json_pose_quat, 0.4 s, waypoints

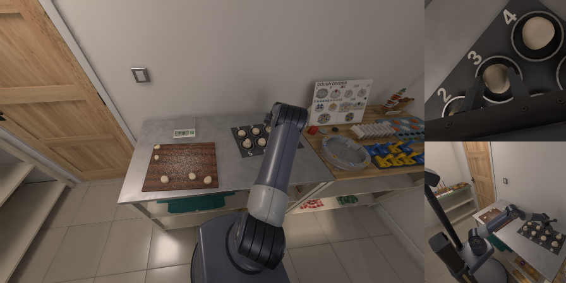R 670 -387 48, 35 -23 -91, -54 -84 1, 40. Base. Head -10 48. Camera 19 138 707, 66 -12 -74, -18 -98 0
{"arm": {"position": [0.670, -0.387, 0.048], "rotation": [0.063, 0.938, -0.272, 0.207], "gripper": 0.040}, "base": [0.000, 0.000, 0.000], "head": [-0.176, 0.839]}

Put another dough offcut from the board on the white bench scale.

{"arm": {"position": [0.665, -0.380, 0.073], "rotation": [0.062, 0.938, -0.272, 0.206], "gripper": 0.044}}
